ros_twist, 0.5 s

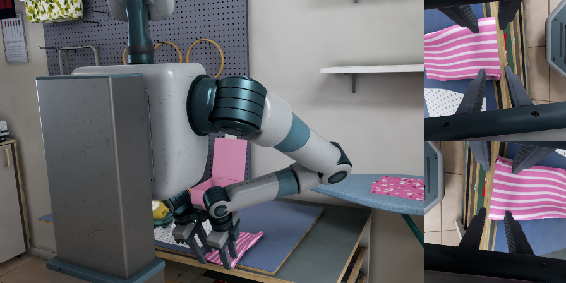R 351 -58 29, 43 9 -90, 90 -2 43, 36. L 350 35 29, 42 -11 -90, -91 -3 -42, 37. Base. Camera -723 -638 657, 85 50 -20, 50 -87 -4

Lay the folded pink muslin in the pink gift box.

right_twist: {linear: {x: 0.001, y: 0.001, z: -0.004}, angular: {x: 0.00, y: 0.00, z: 0.00}}
right_gripper: {position: 0.036}
left_twist: {linear: {x: 0.001, y: 0.000, z: -0.005}, angular: {x: 0.00, y: 0.00, z: 0.00}}
left_gripper: {position: 0.037}
cmd_vel: {linear: {x: 0.000, y: 0.000}, angular: {z: 0.000}}
